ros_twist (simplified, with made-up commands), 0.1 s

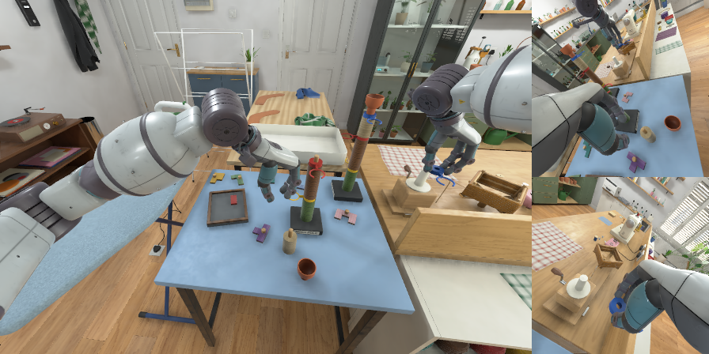R 871 -305 1029, -1 0 -100, 26 -97 0, 30, tips 21 32 153, 33 83 155, 8 81 154. L 628 122 1013, 0 1 -100, -72 69 1, 26, tips 22 -35 153, 33 -80 155, 9 -82 154. Head 18 38. Camera 223 27 1388, 75 24 -61, 31 -95 0

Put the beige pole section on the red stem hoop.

right_twist: {linear: {x: 0.000, y: 0.001, z: 0.000}, angular: {x: 0.00, y: 0.00, z: 0.00}}
right_gripper: {position: 0.014}
right_thumb: {thumb_x: 0.000, thumb_y: 0.000, thumb_z: 0.000}
right_index: {index_x: 0.000, index_y: 0.000, index_z: 0.000}
right_middle: {middle_x: 0.000, middle_y: 0.000, middle_z: 0.000}
left_twist: {linear: {x: -0.026, y: -0.051, z: -0.231}, angular: {x: 0.00, y: 0.02, z: 0.05}}
left_gripper: {position: 0.023}
left_thumb: {thumb_x: 0.001, thumb_y: -0.038, thumb_z: -0.010}
left_index: {index_x: 0.001, index_y: 0.015, index_z: -0.005}
left_middle: {middle_x: -0.010, middle_y: 0.026, middle_z: -0.005}
head: {pan: 0.00, tilt: 0.00}
